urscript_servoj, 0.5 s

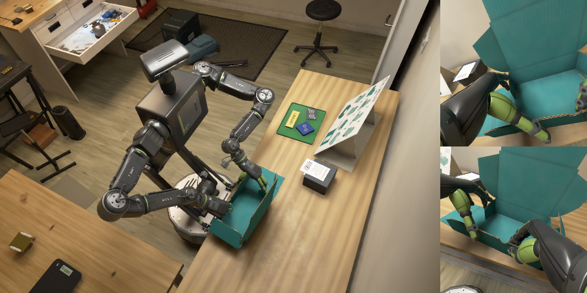R joints -55 108 18 134 11 -28 119, 376 -222 919, 4 45 -89, 100 -4 2, 0, tips 15 40 123, 21 52 125, 6 51 124, -10 43 56, -22 42 51. L joints 74 11 -98 109 25 -83 115, 440 -100 923, 13 -31 -94, -99 -8 -11, 96, tips 50 33 108, 23 -119 118, 3 -93 125, -10 -38 58, -22 -38 54. Torso joints 452. Base. Camera 751 -705 2138, -36 49 -79, 87 47 -11
servoj([-0.9540, 1.8763, 0.3110, 2.3427, 0.1931, -0.4858, 2.0707]) # right
rq_move(255) # right
set_thumb([0.015, 0.040, 0.123]) # right
set_index([0.021, 0.052, 0.125]) # right
set_middle([0.006, 0.051, 0.124]) # right
set_ring([-0.010, 0.043, 0.056]) # right
set_little([-0.022, 0.042, 0.051]) # right
servoj([1.2922, 0.1834, -1.7035, 1.8980, 0.4361, -1.4407, 2.0157]) # left
rq_move(0) # left
set_thumb([0.050, 0.033, 0.108]) # left
set_index([0.023, -0.119, 0.118]) # left
set_middle([0.003, -0.093, 0.125]) # left
set_ring([-0.010, -0.038, 0.058]) # left
set_little([-0.022, -0.038, 0.054]) # left
set_torso([0.452])
set_base([0.000, 0.000, 0.0000])

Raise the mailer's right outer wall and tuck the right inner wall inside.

servoj([-0.9721, 1.8777, 0.3178, 2.3343, 0.1846, -0.4865, 2.0759]) # right
rq_move(254) # right
set_thumb([0.009, 0.073, 0.104]) # right
set_index([0.019, 0.035, 0.117]) # right
set_middle([0.004, 0.033, 0.112]) # right
set_ring([-0.010, 0.042, 0.056]) # right
set_little([-0.021, 0.042, 0.051]) # right
servoj([1.2874, 0.1838, -1.7053, 1.8941, 0.4385, -1.4378, 2.0154]) # left
rq_move(1) # left
set_index([0.018, -0.119, 0.117]) # left
set_middle([0.008, -0.095, 0.126]) # left
set_base([0.000, 0.000, -0.0002])
